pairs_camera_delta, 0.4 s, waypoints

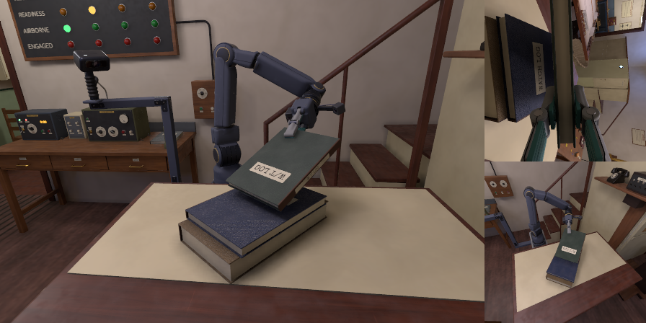R 124 -59 695, -41 65 -64, -32 -76 -56, 17. Camera 371, -4 -93 -36

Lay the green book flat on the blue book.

position x=-7 y=+2 z=+1 rotation rx=-1.1 ry=+0.3 rz=+0.5 grip=-17
